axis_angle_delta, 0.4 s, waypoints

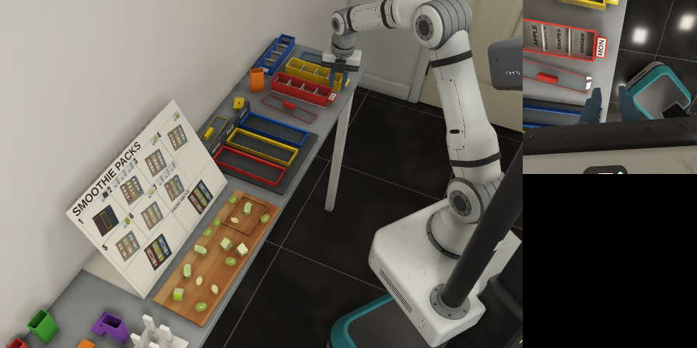R 640 2 983, 1 0 -100, -64 -76 -1, 24. Base. Camera -372 792 2003, 58 -30 -75, -46 -89 0

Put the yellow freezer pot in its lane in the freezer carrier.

position: 0.0 0.0 0.0
base: 8.3 0.1 -2.6
